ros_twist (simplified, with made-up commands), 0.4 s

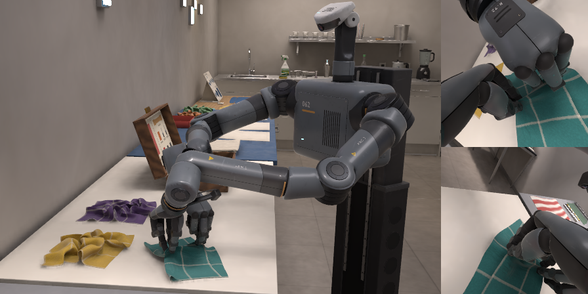R 561 39 897, 1 1 -100, -1 100 1, 0, tips 16 42 124, 24 49 125, 6 50 125, -14 43 56. L 650 41 896, 0 -1 -100, -1 100 -1, 0, tips 17 -36 124, 24 -52 125, 6 -52 125, -14 -42 56. Base. Camera 1170 1134 1415, -51 -83 -21, -86 52 1

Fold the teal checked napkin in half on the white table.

right_twist: {linear: {x: -0.006, y: -0.001, z: 0.000}, angular: {x: 0.00, y: 0.00, z: 0.00}}
right_gripper: {position: 0.000}
right_thumb: {thumb_x: 0.000, thumb_y: 0.000, thumb_z: 0.000}
right_index: {index_x: 0.000, index_y: 0.000, index_z: 0.000}
right_middle: {middle_x: 0.000, middle_y: 0.000, middle_z: 0.000}
right_ring: {ring_x: 0.000, ring_y: 0.000, ring_z: 0.000}
left_twist: {linear: {x: -0.006, y: -0.002, z: 0.001}, angular: {x: 0.00, y: 0.00, z: 0.00}}
left_gripper: {position: 0.000}
left_thumb: {thumb_x: 0.000, thumb_y: 0.000, thumb_z: 0.000}
left_index: {index_x: 0.000, index_y: 0.000, index_z: 0.000}
left_middle: {middle_x: 0.000, middle_y: 0.000, middle_z: 0.000}
left_ring: {ring_x: 0.000, ring_y: 0.000, ring_z: 0.000}
cmd_vel: {linear: {x: 0.000, y: 0.000}, angular: {z: 0.000}}
